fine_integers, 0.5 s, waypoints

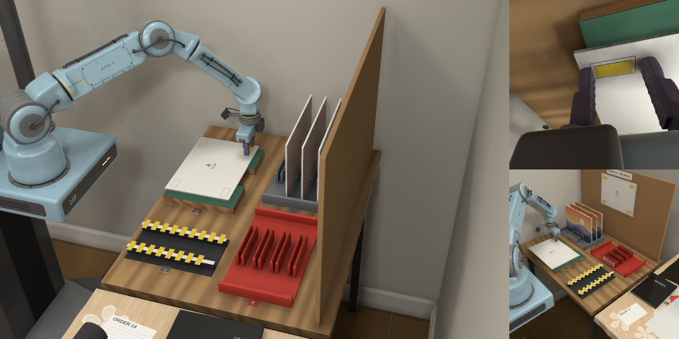R 522 442 47, 1 0 -100, -1 -100 0, 41. Base. Camera 1089 -1114 1181, -27 75 -60, 95 31 -4
52221,44198,4651,-31397,116,-81,4086,0,0,0

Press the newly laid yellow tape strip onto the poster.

52290,42004,5061,-31404,100,-77,4421,0,0,0
